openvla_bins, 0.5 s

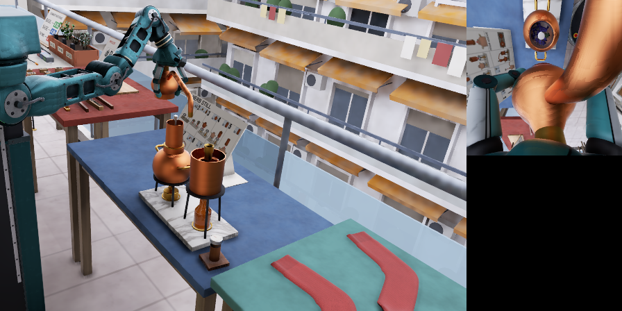R -234 -220 1456, -14 91 40, -98 -6 -21, 63, tips 0 -41 151, 33 19 152, -34 20 151. Base. Camera 822, 11 -91 -41

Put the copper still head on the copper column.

128 128 128 128 128 128 82 128 128 128 128 128 128 128 128 128 213 132 147
